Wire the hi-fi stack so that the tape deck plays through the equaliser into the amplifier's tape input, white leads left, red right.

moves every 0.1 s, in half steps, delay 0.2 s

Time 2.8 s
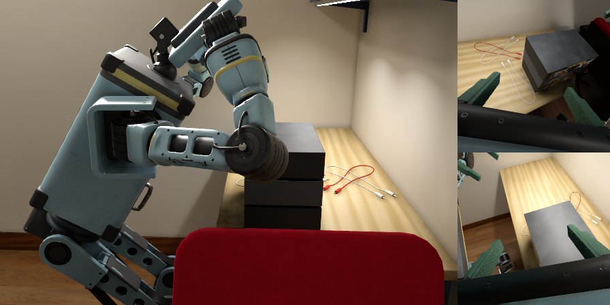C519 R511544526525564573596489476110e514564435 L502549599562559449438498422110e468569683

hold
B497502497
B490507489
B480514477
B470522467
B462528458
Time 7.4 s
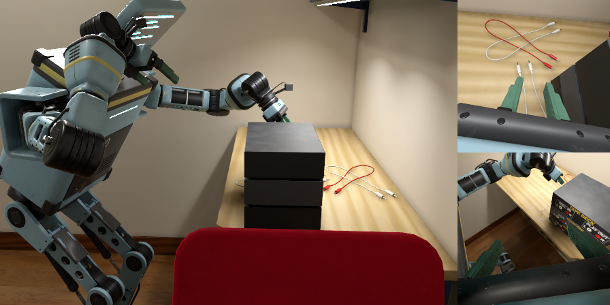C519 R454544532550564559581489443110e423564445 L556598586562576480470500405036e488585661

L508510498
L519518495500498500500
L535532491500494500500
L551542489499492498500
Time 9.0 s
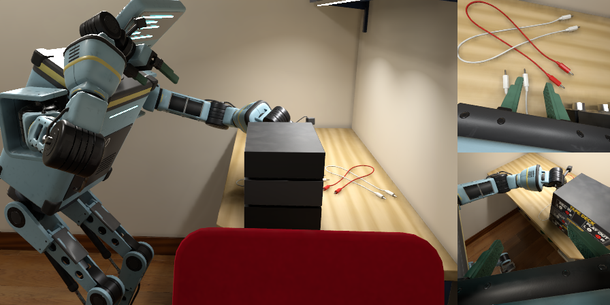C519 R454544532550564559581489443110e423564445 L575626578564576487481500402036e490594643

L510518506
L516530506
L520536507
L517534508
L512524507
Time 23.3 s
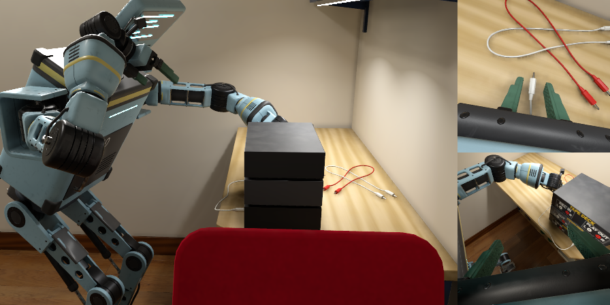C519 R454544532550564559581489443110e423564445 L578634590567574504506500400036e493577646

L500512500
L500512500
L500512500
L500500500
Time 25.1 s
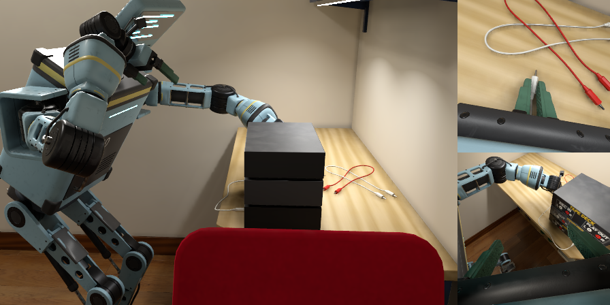C519 R454544532550564559581489443110e423564445 L578636590567574504506500400010e493578646

L492450510
L476442510
L454446508500502500500
L432452501500504500500
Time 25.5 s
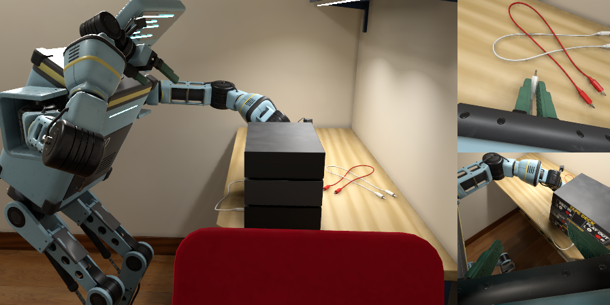C519 R454544532550564559581489443110e423564445 L577629592567574504506500400010e492575649

L415458498500506500500e487472551
L403462494500506500500e486472547
L399464494501506502500
L399466494501506502500
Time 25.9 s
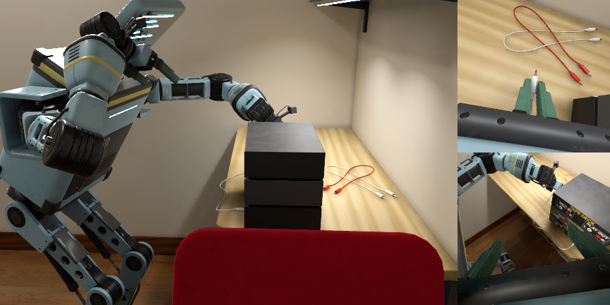C519 R454544532550564559581489443110e423564445 L561617593568574501502500400010e490569660

L399464494500506500500
L400468489498506501500e491480519
L400472483499506502500e496480507
L404482472501504502500e505486488
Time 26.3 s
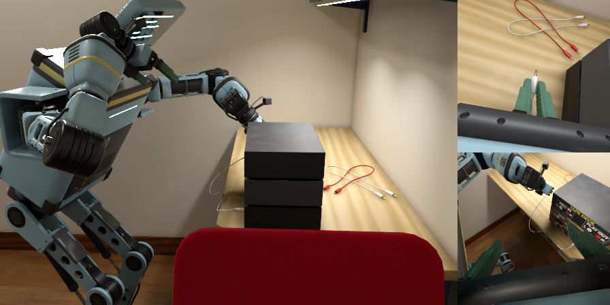C519 R454544532550564559581489443110e423564445 L539610591568574498497500400010e487565668

L406490459e516490465
L413496444500502500500e522492442
L420500432e525492423
L428500424
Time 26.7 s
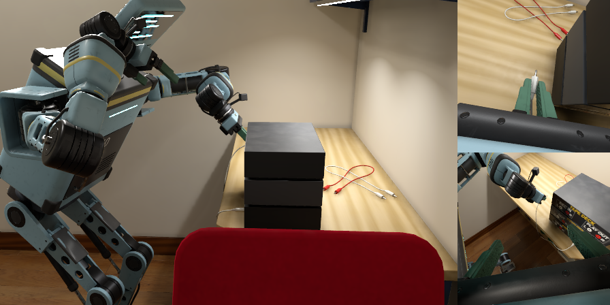C519 R454544532550564559581489443110e423564445 L521606586567574496494499400010e488562665

L432500416501502502500
L438502415e513486393
L448502421e504456396
L464510435e495456417
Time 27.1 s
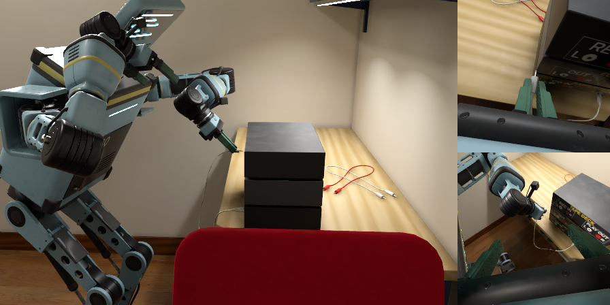C519 R454544532550564559581489443110e422563445 L503606568567574495493499400010e493561646

L485516452e493478444
L504528474
L515528488500502500500
L517522495
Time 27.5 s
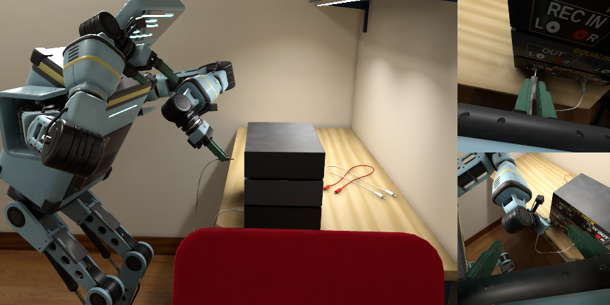C519 R454544532550564559581489443110e423563445 L496609555567574495493500400010e492554627

L512514499
L506506500
hold
hold
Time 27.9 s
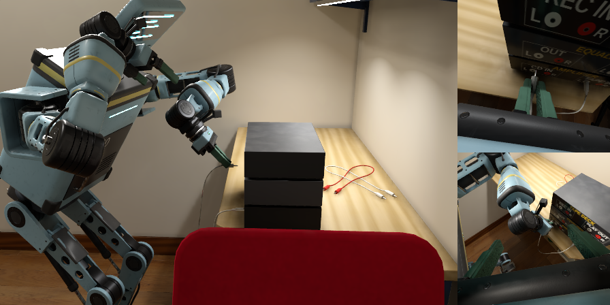C519 R454544532550564559581489443110e423564445 L499613554567574494492500400010e493557627

hold
hold
hold
hold
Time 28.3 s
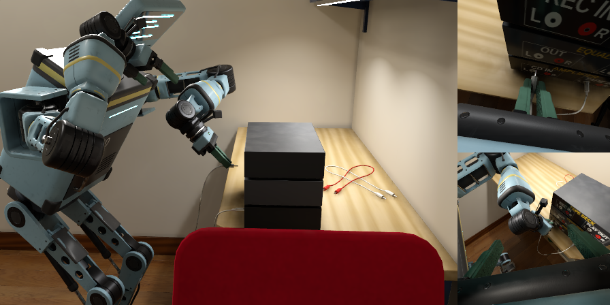C519 R454544532550564559581489443110e423564445 L500613554567574494492499400010e493557627

hold
hold
hold
hold
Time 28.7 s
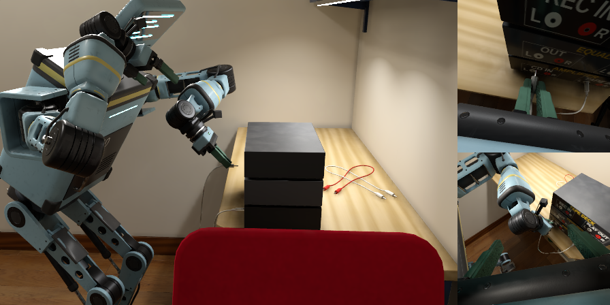C519 R454544532550564559581489443110e423564445 L500613554567574494492499400010e493557627

hold
hold
hold
L506500498
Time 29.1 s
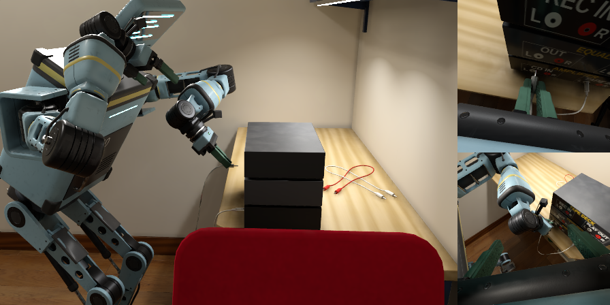C519 R454544532550564559581489443110e423564445 L500613554567574494492499400010e493557627

L514500498
L522500498500498500500
L529500499
L529500499
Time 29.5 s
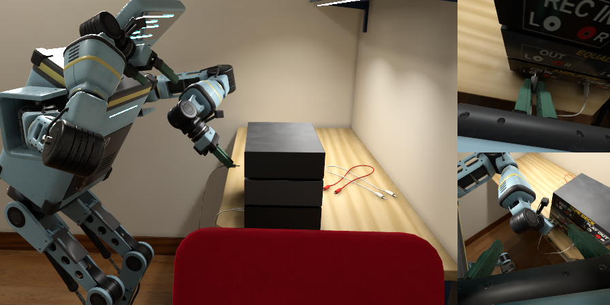C519 R454544532550564559581489443110e423564445 L502613554567574495492500400010e493557627

L522500498
L514500498
L510500499
hold
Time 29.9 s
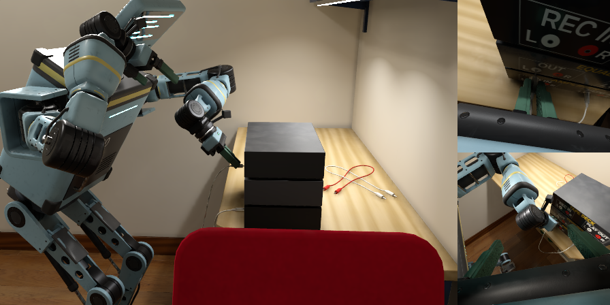C519 R454544532550564559581489443110e423564445 L507613553567574495493499400010e493557628

hold
hold
L510500499
L514500498
L518500499
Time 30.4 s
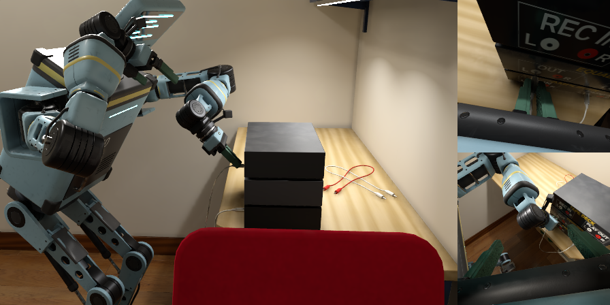C519 R454544532550564559581489443110e423564445 L508613553567574495493500400010e493558629

L516500500
L518500499
L521502501
L521502501
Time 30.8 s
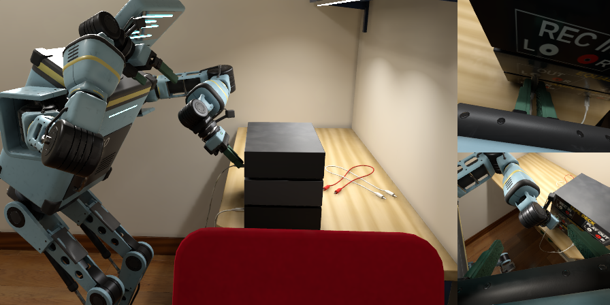C519 R453544532550564559581489443110e423564445 L509613553566575495493500400010e493558629

hold
hold
L506500500
L500500500e499494496
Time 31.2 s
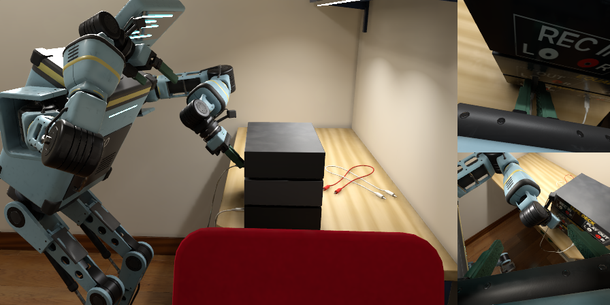C519 R453544532550564559581489443110e423564445 L510613553566575495493500400010e493558630

L498500501e498494494
hold
hold
hold
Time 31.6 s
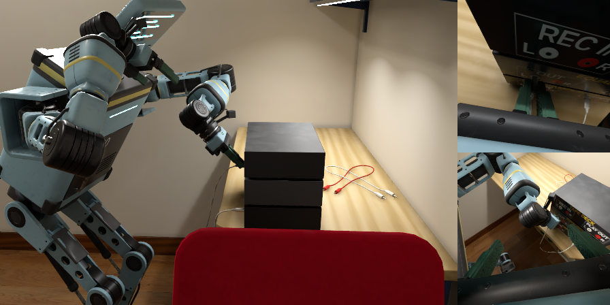C519 R454544532550564559581489443110e423564445 L510613553567574495493499400010e493557629

hold
hold
L498500501500500500515
hold
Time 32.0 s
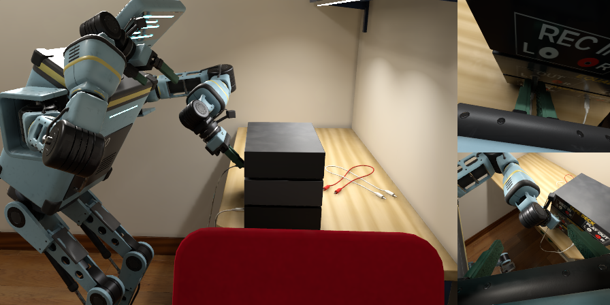C519 R454544532550564559581489443110e423564445 L510613553567574495493499400010e493557629

hold
hold
hold
L496496499
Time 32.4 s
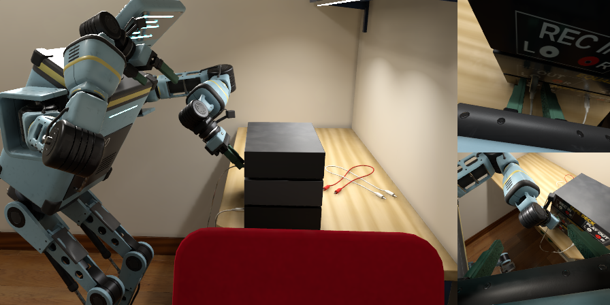C519 R454544532550564559581489443110e423564445 L510613553567574495493499400025e493557629

L492490500
L482480503
L473472507500502500503
L471470524500508500500
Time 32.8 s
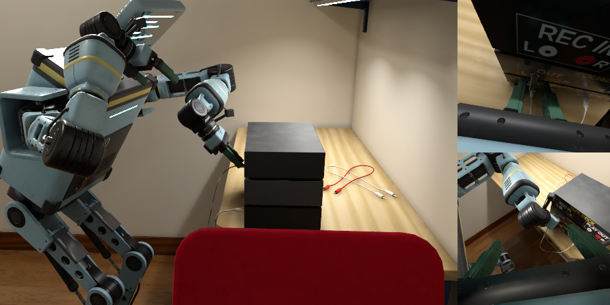C519 R454544532550564559581489443110e423564445 L509612553567574495493499400025e493557629

L476474543500514500504
L486482566499522498500
L497494583499530498500e485494624
L506502594501534498500e471498650
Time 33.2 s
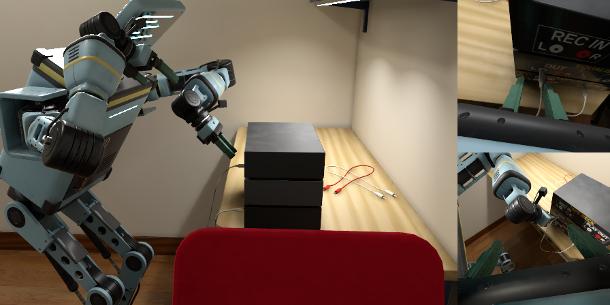C519 R454544532550564559581489443110e423564445 L503605560567574489485499401033e493553635

L512506594500538500503e453514657
L520514590501538502500e437528655
L529518585501536502500e424524642
L531524577503534503500e423528617
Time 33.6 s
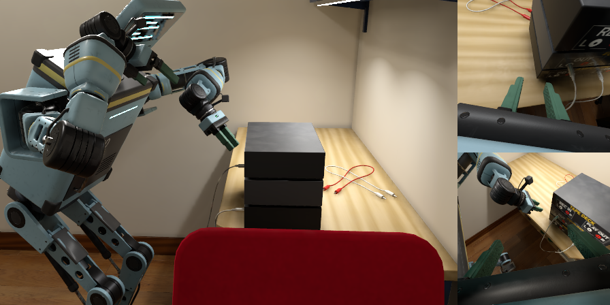C519 R454544532550564559581489443110e423564445 L504606578564573474463500407036e487554666

L531520564503530503500e432522586
L525518547503522503500
L516510531501514502500
L508504516501508502500
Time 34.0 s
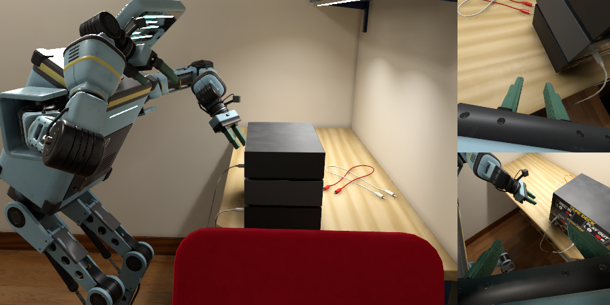C519 R454544532550564559581489443110e423564445 L512610595553575459439500420036e471559692

L503502505
hold
hold
hold
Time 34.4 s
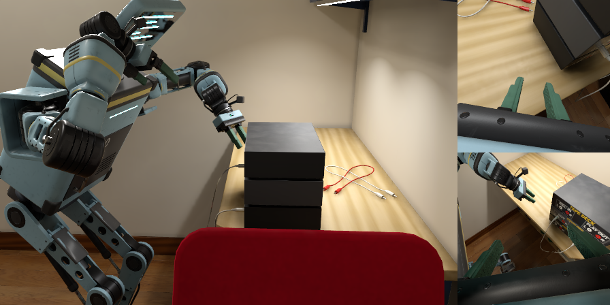C519 R454544532550564559581489443110e423564445 L513611598550575457435499424036e467561696

R498492501e498492501 L500492500e501518502
R498478501e499480502 L500476500e499536502
R498462501499500498500e499466504 L500462500e496534501
R498450501e497456505 L500450500501500498500e495524497
R500446500e497450505 L502446499e497516495
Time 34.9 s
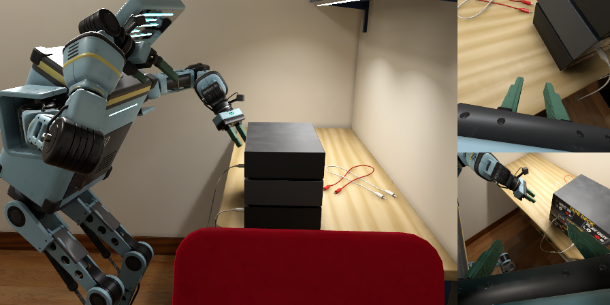C519 R453543532550564559581489443110e423562446 L513610598550575457435499424036e467564697

R502454499e497458505 L500454500500500500500e496518491
R502466499e492466502 L500468500e493518489
R502486499501500502500e491482498 Le493526489
R502500499
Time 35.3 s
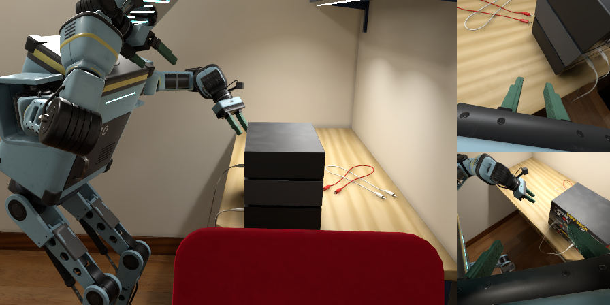C519 R453531532551563558581488443110e422552447 L513598598550575457435500424036e466569696

Le498516494
L500498500500500500500
L500500500
hold
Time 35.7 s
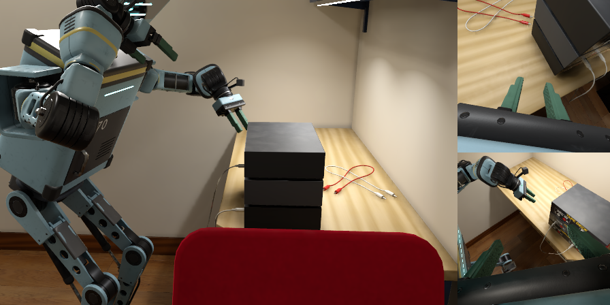C519 R454529532550564559581489443110e421550446 L513596598550575457435500424036e465573694

B501502498
B503506494
B507512488
B510518483
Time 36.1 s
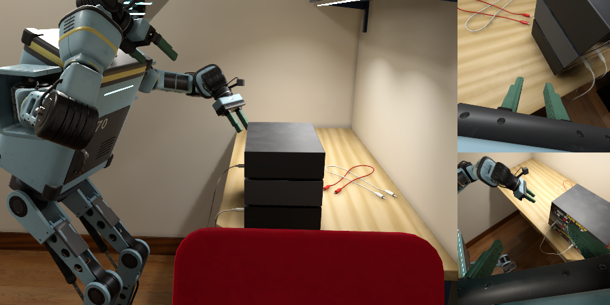C519 R454529532550564559581489443110e421550447 L513596598550575457435500424036e465573694

B513524479
B516528475
B518531471
B519533468
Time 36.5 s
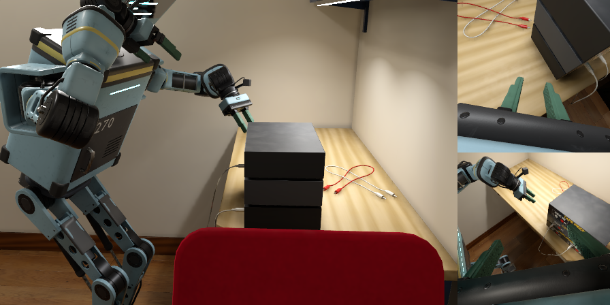C519 R457529534553564556578489439110e420549450 L520596597548575455432500427036e476573695

B519534467
B520535466
B520535467
B519533468
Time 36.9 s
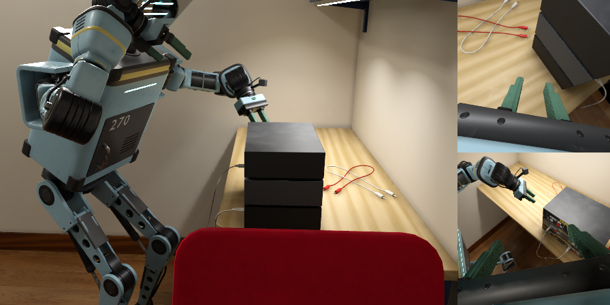C519 R464529538558564551572489432110e420549458 L533596595543575451425500434036e498573697

B517530471
B516527474
B513523478
B510519482
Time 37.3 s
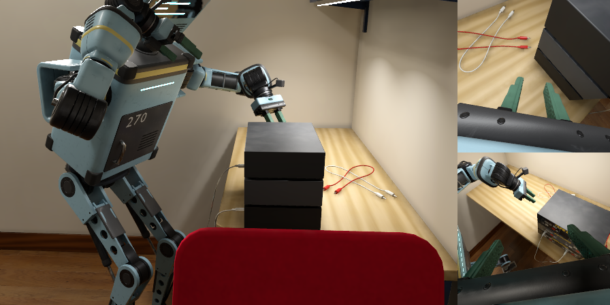C519 R472529541562564545565489425110e420549465 L546597591538575447419500441036e521573695

B507513487
B504507493
hold
hold
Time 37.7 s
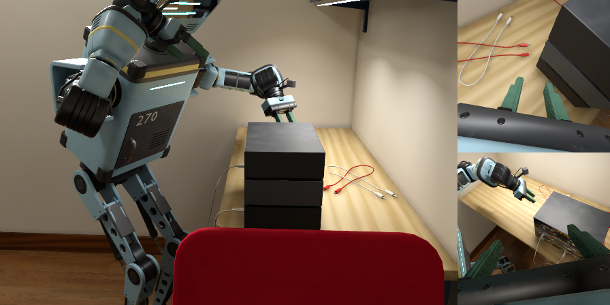C519 R477529542565564542561489422110e421549470 L553597589535575445416500446036e534573694

hold
hold
hold
L506504499500504500500
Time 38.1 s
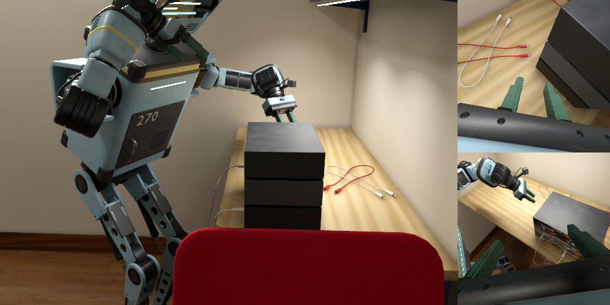C519 R477529542565564541561489421110e421549470 L553596588535575445416500446036e535573694

L512510497499510498500
L525522494497518499500
L536530489497524499500
L546532483497530499500
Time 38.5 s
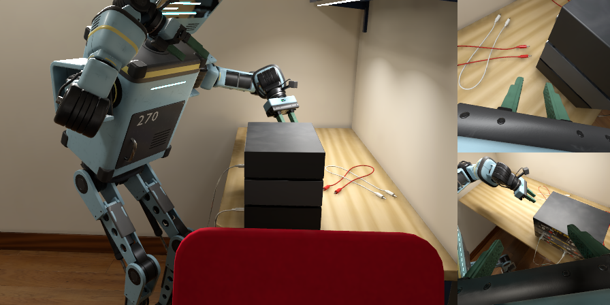C519 R477529542565564541561489421110e421549470 L555597588534575443414500449036e535573694

L550532478497536499500
L550530471499538498500
L551524464500538500500
L550522459503536501500
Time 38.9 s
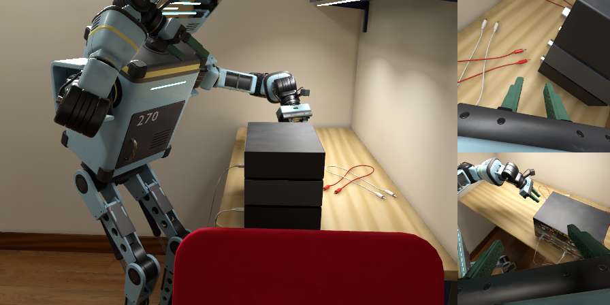C519 R477529542565564541561489421110e421549470 L564604584520574436405499469036e535575694

L551524457503538498500
L551530449503538498500
L551536445506536499500
L546542445508532497500
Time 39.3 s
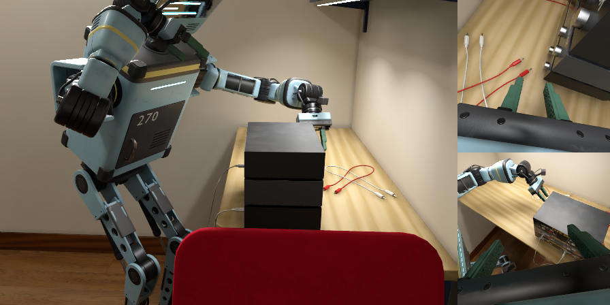C519 R477529542565564541561489421110e421549470 L573609577504575433400499493036e539579680

L541546449508530497500
L533550454506524499500
L522554460503518498500
L514552473
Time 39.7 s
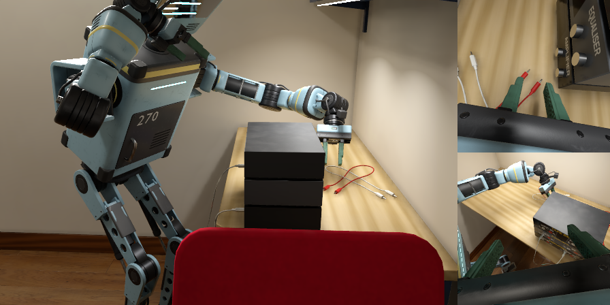C519 R477529542565564541561489421110e421549470 L585618564486577438403500522036e543580657

L506548482503502498500
L503536489
L500522493
L501512497
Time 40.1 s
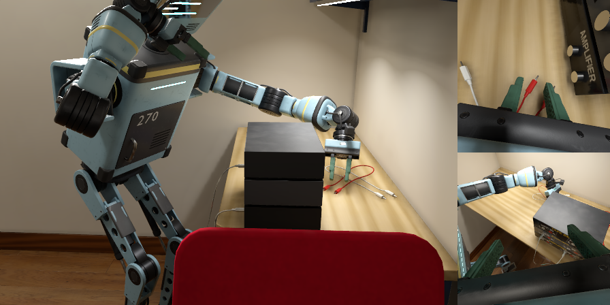C519 R477529542565564541561489421110e421549470 L588629557481579441405500531036e542581642

hold
hold
hold
L501500502
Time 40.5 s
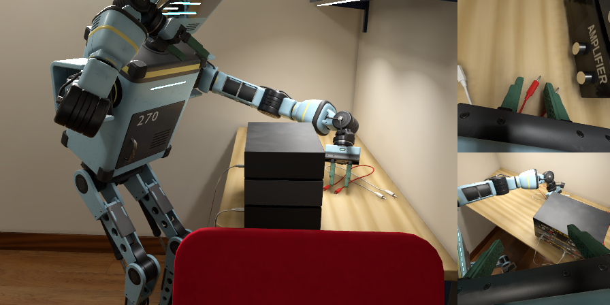C519 R477529542565564541561489421110e421549470 L587632556481579442405500530036e541582640

L502504503
L504508507
L503510505
L501510502
L499510498
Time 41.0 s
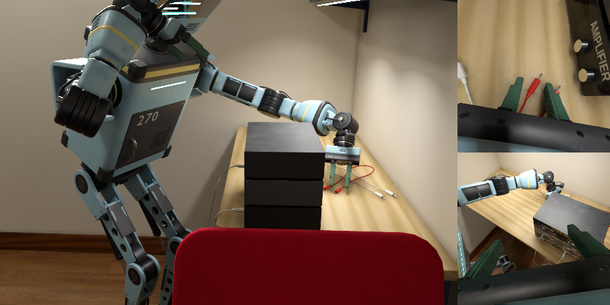C519 R477529542565564541561489421110e421549470 L588633557481579442405500530036e541582640

L500512500
L500512500
L500512500
L500512500
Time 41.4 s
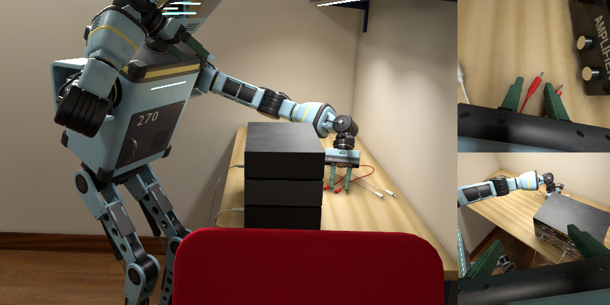C519 R477529542565564541561489421110e421549470 L588636557481579442405500530036e540583639

L500512500
L500500500
hold
hold
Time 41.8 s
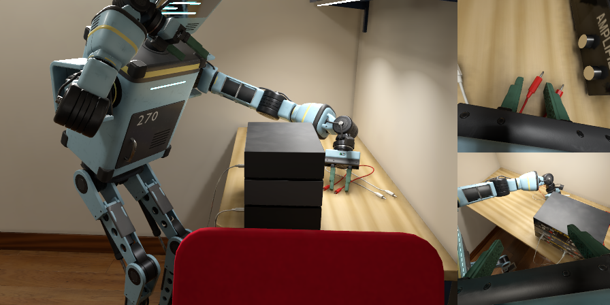C519 R477529542565564541561489421110e421549470 L588637557481579441405500530036e540583638

hold
hold
hold
L500500500500500500464
hold
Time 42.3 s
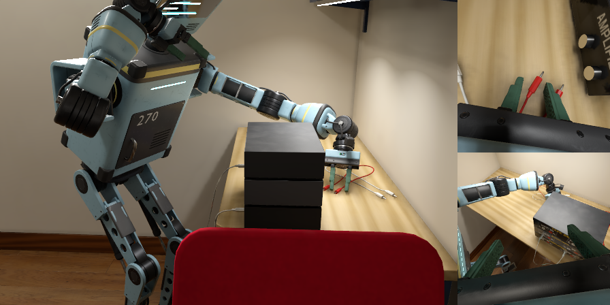C519 R477529542565564541561489421110e421549470 L588637557481579442405500530036e540583639

hold
hold
hold
hold
